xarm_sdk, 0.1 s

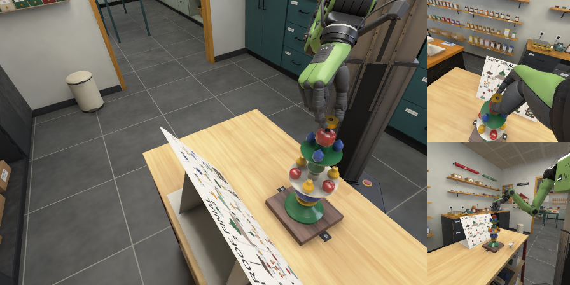R 553 -212 1103, 27 30 -91, 75 -66 0, 13, tips 17 26 125, 15 65 125, 7 45 63, -10 43 56. Camera 975 -286 1403, -68 -28 -67, -31 95 -8
arm.set_servo_cartesian([552.6, -211.8, 1102.8, 179.8, -24.0, 48.8])
arm.set_gripper_position(117)
arm.move_thumb(17.1, 26.4, 124.6)
arm.move_index(15.1, 64.6, 125.4)
arm.move_middle(6.9, 44.5, 62.8)
arm.move_ring(-9.9, 43.2, 55.9)

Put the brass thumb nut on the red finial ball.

arm.set_servo_cartesian([552.7, -211.4, 1092.8, 179.8, -24.0, 49.2])
arm.set_gripper_position(2)
arm.move_thumb(18.6, 44.2, 119.6)
arm.move_index(17.9, 47.0, 119.9)
arm.move_middle(6.9, 44.1, 63.0)
arm.move_ring(-9.9, 43.3, 56.0)
